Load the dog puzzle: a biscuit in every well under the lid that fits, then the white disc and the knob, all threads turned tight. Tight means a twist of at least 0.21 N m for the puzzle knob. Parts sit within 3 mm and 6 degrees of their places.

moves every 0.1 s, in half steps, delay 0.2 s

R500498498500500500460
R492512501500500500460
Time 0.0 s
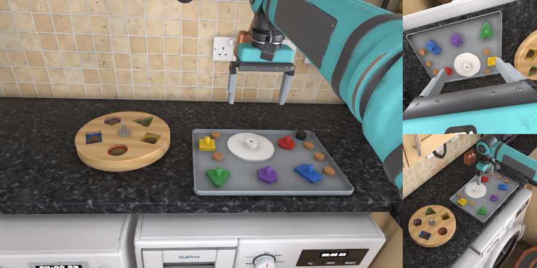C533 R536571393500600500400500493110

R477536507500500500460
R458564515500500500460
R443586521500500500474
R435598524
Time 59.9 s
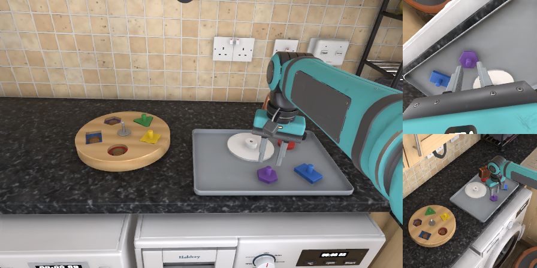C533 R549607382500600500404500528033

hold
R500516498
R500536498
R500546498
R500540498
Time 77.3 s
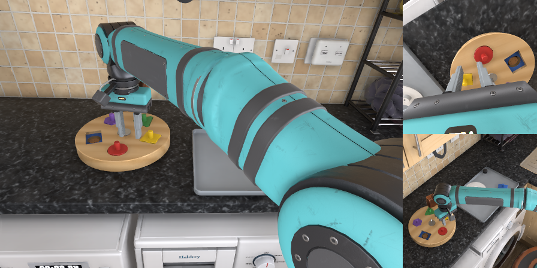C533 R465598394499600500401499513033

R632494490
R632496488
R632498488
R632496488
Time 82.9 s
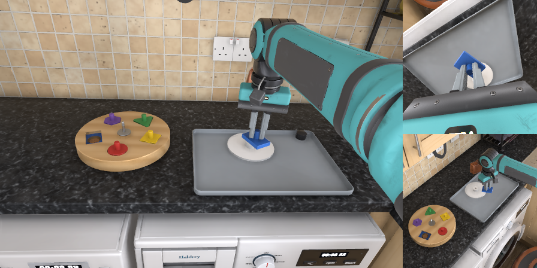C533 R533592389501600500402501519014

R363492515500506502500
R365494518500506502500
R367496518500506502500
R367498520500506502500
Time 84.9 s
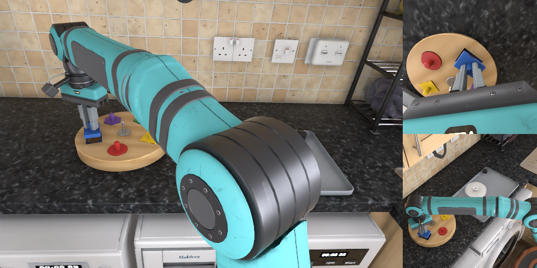C533 R428605409500600500406500534014

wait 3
R504496499
R506496499
hold
hold
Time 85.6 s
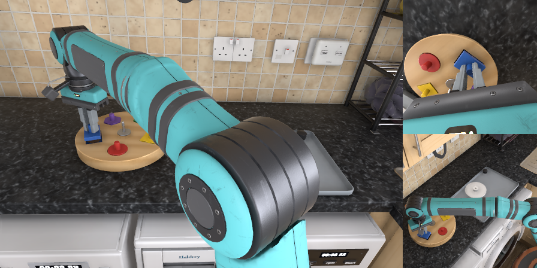C533 R428605409500600500406500535014

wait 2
R502500498
R502504498
R502508498
R502510498
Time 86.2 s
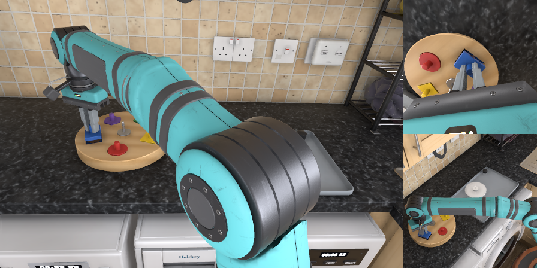C533 R429606409500600500406500535014

R502510498
R502510498
R502510498
R502508498
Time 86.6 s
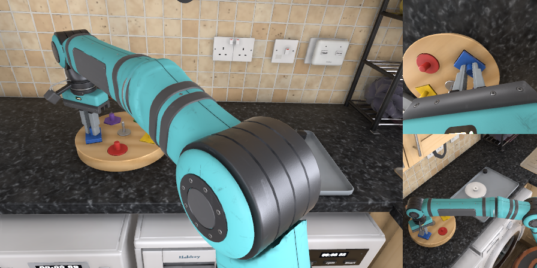C533 R429608409500600500406500535014

hold
hold
hold
R502496498500500500537
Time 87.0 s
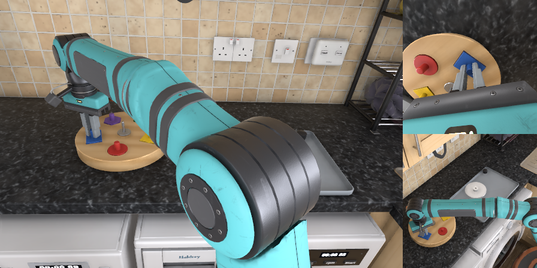C533 R429609409500600500406500535014

hold
hold
hold
R500490498
R502464498
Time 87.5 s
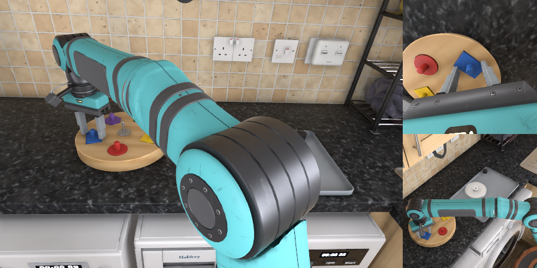C533 R429609409500600500406500535051

R513438496
R549430492
R588440489
R617458482
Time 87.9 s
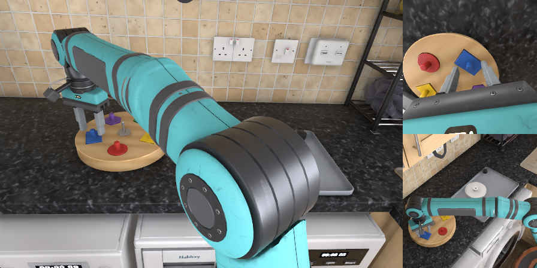C533 R431601409500600500406500535051

R625474479
R630486478
R631492480
R633494484
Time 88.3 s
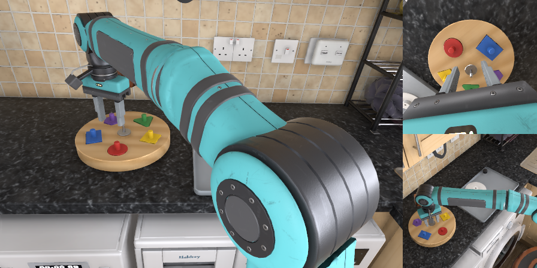C533 R452596406500600500406500535051

R632496490
R633498498
R632500504
R632500508
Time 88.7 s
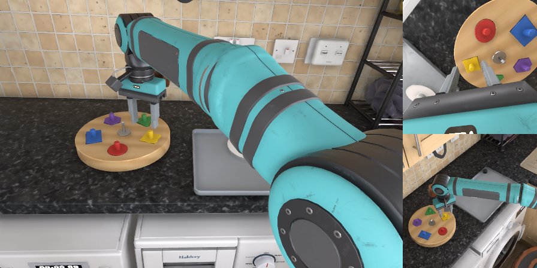C533 R476596404500600500406500535051

R631500512
R633502516
R632504522
R630506524
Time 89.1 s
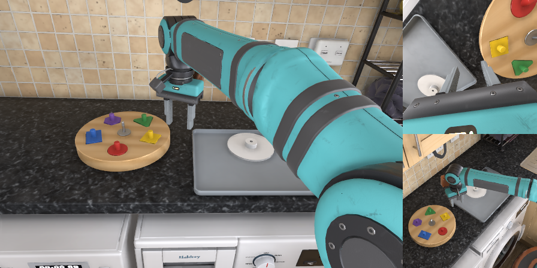C533 R499596407500600500406500535051

R630508524
R630512526
R628516526
R620524523
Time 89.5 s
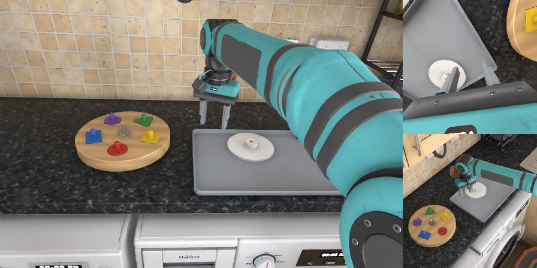C533 R522598411500600500406500535051

R606532519
R577540512
R545542508
R518530502
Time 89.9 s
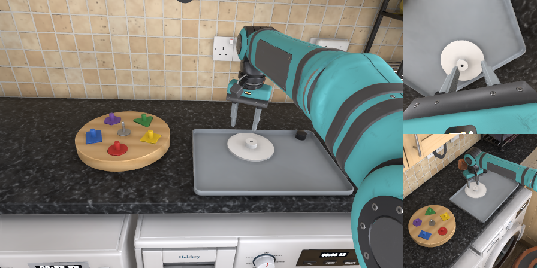C533 R540603415500600500406500535051

R506514499
hold
hold
hold
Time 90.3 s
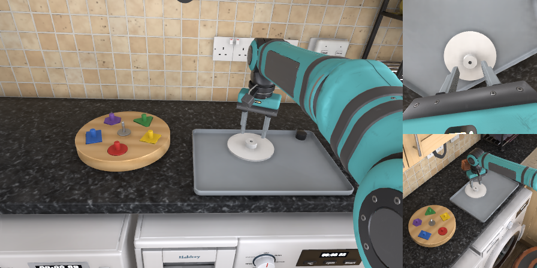C533 R544608416500600500406500534051

hold
R498498498
hold
R498498498
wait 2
R498518500
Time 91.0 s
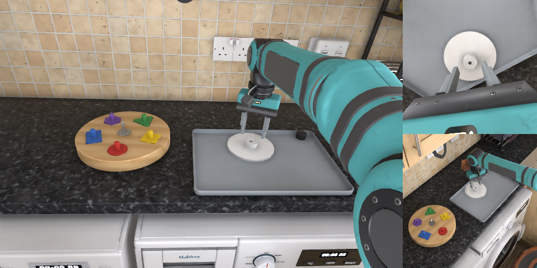C533 R544608416500600500406500535051

R498540500
R500550498
R500544498
R500524498
R500510498
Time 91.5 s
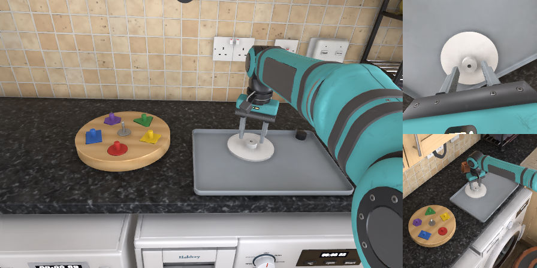C533 R544615416500600500406500534051

hold
hold
hold
R500498498500500500476
